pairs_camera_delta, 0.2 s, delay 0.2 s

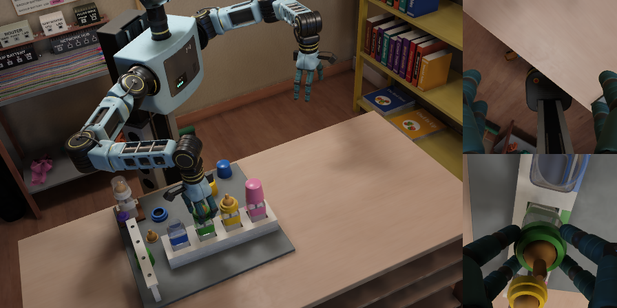R -83 163 1316, 12 76 64, -54 -49 68, 36, tips 18 -26 130, 19 26 130, -19 27 131, -19 -26 131. L 255 -224 1545, 11 76 64, -45 62 -64, 112, tips 19 66 131, 19 -66 131, -19 -66 131, -19 66 131. Base. Camera 1107, -11 -76 -64

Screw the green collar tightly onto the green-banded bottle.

R: position x=+1 y=+2 z=+2 rotation rx=+7.7 ry=+50.3 rz=+42.9 grip=-15 thumb thumb_x=-1 thumb_y=+12 thumb_z=-3 index index_x=+1 index_y=-18 index_z=-5 middle middle_x=+1 middle_y=-18 middle_z=-5 ring ring_x=+1 ring_y=+19 ring_z=-6 | L: position x=+0 y=+0 z=+0 rotation rx=+0.1 ry=+0.0 rz=+0.0 | base forward=+0 left=+0 turn_left=+0.0
